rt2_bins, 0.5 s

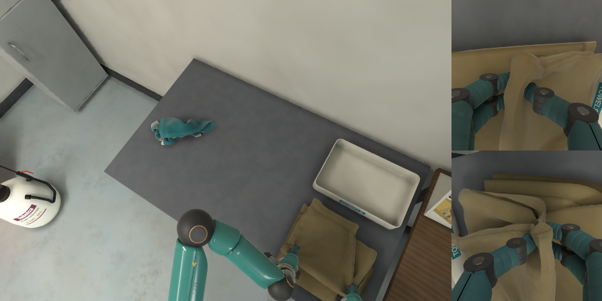R 461 -112 82, 50 -1 -87, -87 1 -50, 3, tips 0 4 143, 12 23 145, -12 25 146. L 464 94 80, 50 0 -87, 87 0 50, 4, tips 0 3 143, 12 -17 145, -12 -18 144. Base. Camera 347 166 1170, 28 29 -92, 54 -84 -10

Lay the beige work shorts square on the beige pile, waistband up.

0 117 133 121 128 120 129 255 128 128 128 128 128 128 128 128 128 115 132 121 128 120 128 255 128 128 128 128 128 128 128 128 128 128 128 128
